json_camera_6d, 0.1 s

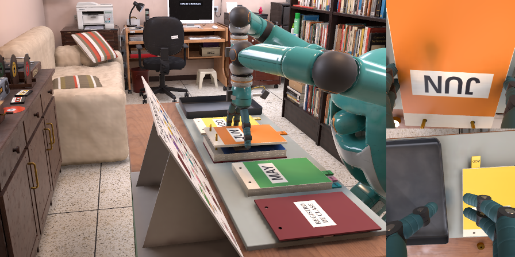R 158 -156 1452, 0 94 34, 17 34 -93, 36, tips 0 -27 145, 12 26 147, -12 26 147. L 136 16 1195, 0 94 34, 17 34 -92, 126, tips 0 82 142, 12 -79 144, -12 -79 144. Base. Camera 488, 0 -94 -34
{"right": {"position": [0.158, -0.156, 1.452], "rotation": [0.985, -0.062, 0.163, 0.174, 0.338, -0.925], "gripper": 0.036, "thumb": [0.000, -0.027, 0.145], "index": [0.012, 0.026, 0.147], "middle": [-0.012, 0.026, 0.147]}, "left": {"position": [0.136, 0.016, 1.195], "rotation": [0.985, -0.060, 0.164, 0.175, 0.340, -0.924], "gripper": 0.126, "thumb": [0.000, 0.082, 0.142], "index": [0.012, -0.079, 0.144], "middle": [-0.012, -0.079, 0.144]}, "base": [0.000, 0.000, 0.000]}

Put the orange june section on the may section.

{"right": {"position": [0.158, -0.157, 1.452], "rotation": [0.985, -0.062, 0.163, 0.174, 0.338, -0.925], "gripper": 0.035, "thumb": [0.000, -0.027, 0.145], "index": [0.012, 0.025, 0.147], "middle": [-0.012, 0.027, 0.147]}, "left": {"position": [0.134, -0.009, 1.186], "rotation": [0.985, -0.059, 0.165, 0.175, 0.340, -0.924], "gripper": 0.126, "thumb": [0.000, 0.068, 0.148], "index": [0.012, -0.068, 0.148], "middle": [-0.012, -0.067, 0.148]}, "base": [0.000, 0.000, 0.000]}
